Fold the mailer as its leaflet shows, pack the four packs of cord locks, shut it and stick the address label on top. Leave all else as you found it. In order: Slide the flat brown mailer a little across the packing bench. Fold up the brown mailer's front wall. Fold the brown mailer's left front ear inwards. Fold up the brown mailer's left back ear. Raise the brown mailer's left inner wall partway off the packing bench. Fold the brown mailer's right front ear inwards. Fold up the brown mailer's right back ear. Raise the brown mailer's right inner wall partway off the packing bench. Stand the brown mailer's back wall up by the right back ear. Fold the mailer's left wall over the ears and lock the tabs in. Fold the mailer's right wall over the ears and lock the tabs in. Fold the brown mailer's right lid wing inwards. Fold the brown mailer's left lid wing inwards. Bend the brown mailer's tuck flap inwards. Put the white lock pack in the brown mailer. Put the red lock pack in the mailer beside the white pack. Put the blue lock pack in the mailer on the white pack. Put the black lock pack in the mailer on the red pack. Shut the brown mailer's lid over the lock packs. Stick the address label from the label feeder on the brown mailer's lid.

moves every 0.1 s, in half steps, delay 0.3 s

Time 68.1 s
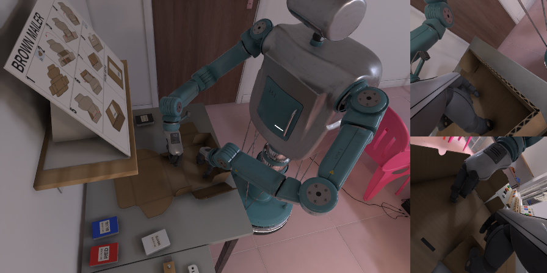C547 R485696403477597502536510407023t516521607i517573607m506543574e516656485 L516701394476597491536500407037t513489624i514419625m506457573e590641333

R492470576484500490500
R509494588491498490500
R523514595497498490500
R529522597500500489500
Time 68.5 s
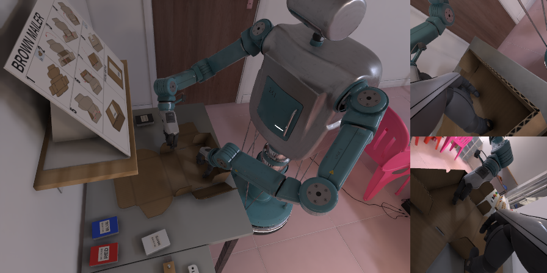C547 R482686416483598488536494407022t516521607i517573607m506543574e515655499 L516701394476597491536500407037t513489624i514419625m506457573e590641333

R531526598502500490500
R529528596501498492500
R523534583501498492500
R515542565
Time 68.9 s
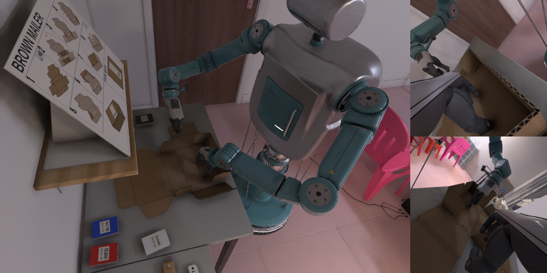C547 R487688436490598485536489407022t516521607i517573607m506543574e520656518 L516701394476597491536500407037t513489624i514419625m506457573e590641333

R505554540501500496500
R496560522
R495542507
R497516501
